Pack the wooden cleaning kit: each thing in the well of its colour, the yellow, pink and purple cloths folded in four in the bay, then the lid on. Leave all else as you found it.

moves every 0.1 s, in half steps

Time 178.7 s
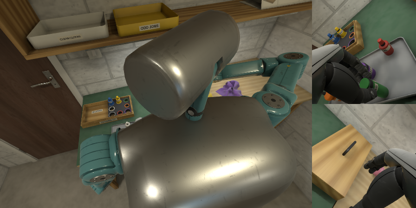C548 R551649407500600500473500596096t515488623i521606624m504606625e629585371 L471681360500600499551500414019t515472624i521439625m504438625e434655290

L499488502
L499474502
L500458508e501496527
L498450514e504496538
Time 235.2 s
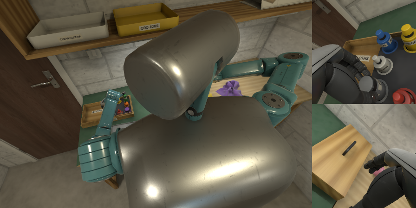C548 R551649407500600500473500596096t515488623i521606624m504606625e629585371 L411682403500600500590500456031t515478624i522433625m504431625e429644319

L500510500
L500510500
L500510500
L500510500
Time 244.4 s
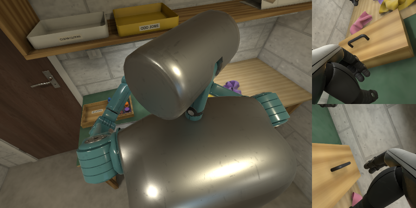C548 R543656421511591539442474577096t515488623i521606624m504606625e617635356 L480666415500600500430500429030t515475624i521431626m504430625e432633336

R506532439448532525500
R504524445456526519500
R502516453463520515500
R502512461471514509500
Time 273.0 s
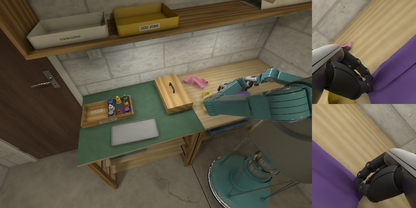C548 R665693456500600500473500596000t514546622i525552624m503554624e735644395 L616693441500600500527500404000t515457623i522446625m503449623e567637369

hold
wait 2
R501496496 L501498496499500502500
R502492492 L502492492
R505488489 L503486488
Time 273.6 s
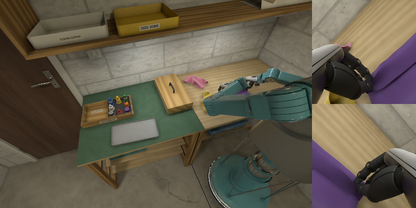C548 R666692455500600500473500596000t514546622i525552624m503554624e736644395 L617692440500600500527500404000t515457623i522446625m503449623e567637369

R506484485 L502484484
R505482483 L505484483
R505484483 L505484483
R505486481 L505484481
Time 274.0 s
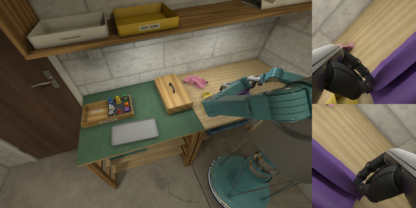C548 R667688451500600500473500596000t514546622i525552624m503554624e738644394 L618688436500600500527500404000t515457623i522446625m503449623e566637368

R506488479 L506486479
R506492479 L506492477
R506496479 L506498479
R503506488 L501506488
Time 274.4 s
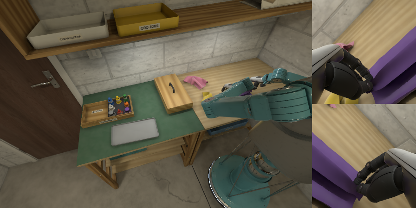C548 R668687447500600500473500596000t514546622i525552624m503554624e741644392 L619687432500600500527500404000t515457623i522446625m503449623e565638366

R501514498 L501514498
R498518508 L498518508
R497516512 L497516512
R496514514 L497514512
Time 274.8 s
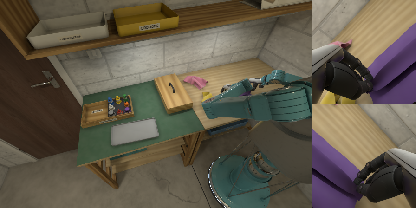C548 R667690448501600500473500596000t514546622i525552624m503554624e740645392 L618690433499600500527500404000t515457623i522446625m503449623e566639366

R497514512 L497514512
R497512510 L497512512
R497510510 L497510512
R497510510 L497510510
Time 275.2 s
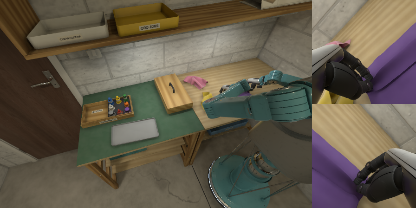C548 R667693451501600500473500596000t514546622i525552624m503554624e738645392 L618693436500600500527500404000t515457623i522446625m503449623e567639366

R497510510 L497510510
R498508508 L498508508
R499506504
R499502502 L499502502
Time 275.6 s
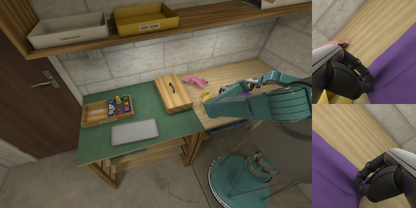C548 R666695452500600500473500596000t514546622i525552624m503554624e737646393 L617694437500600500527500404000t515457623i522446625m503449623e567639366

hold
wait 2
Rt505522489i495485493m502492497 Lt504475487i497518491m502506497
Rt503510496i495492497m501497499 Lt502487495i498510496m501502500
Rt501496501i495501500m501502501 Lt500501500i498500499m501496501
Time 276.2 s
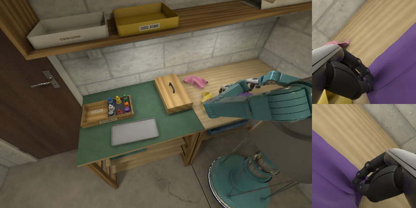C548 R666694452500600500473500596000t514546622i525552624m504554624e737646393 L617695437500600500527500404000t516458623i523446625m504448624e568639366

Rt500491502i495506501m500503501 Lt499506502i498497501m500495502
Rt503489503i498505501m500503501 Lt500507502i499497501m500494502
Rt503491502i498504501 Lt500507502i499497501m500496501
Rt501494501i499504501m500503500 Lt500505500i500497500m500496500
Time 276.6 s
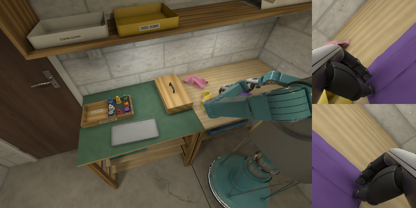C548 R666694452500600500473500596008t516535625i521558626m504557626e737646393 L617695437500600500527500404007t515464625i521442626m504442626e568639366

R499500504t500498500i500502500 L499500502
R498500506t499497500i500504500m500504500 L499500504t500503500i500496500m500497500
R498500506i500503500 L498500508t500503500m500497500
R498500506t500496500i500504500m500504500 L498500508t500505500i500495500m500496500
